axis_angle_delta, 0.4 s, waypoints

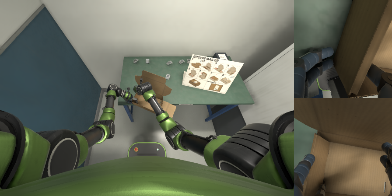R 588 31 122, 44 -23 -87, -19 -97 16, 112, tips 0 -58 150, 12 71 147, -12 71 147. L 528 124 26, -1 -38 -93, -17 -91 37, 35, tips 0 28 148, 12 -24 147, -12 -23 148. Base. Head 0 62. Camera 99 1 912, 47 0 -88, 0 -100 0

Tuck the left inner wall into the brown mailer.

right position: -0.5 -4.6 2.4; rotation: 0.60 0.37 -0.71 17.9; gripper: 12.6; thumb: 0.0 -1.7 -0.4; index: 0.0 0.3 0.0; middle: 0.0 0.4 0.0
left position: 0.0 0.0 -0.1; gripper: 3.0; thumb: 0.0 -0.3 -0.2; index: 0.0 0.2 -0.1; middle: 0.0 0.1 -0.1
base: 0.0 0.0 0.0
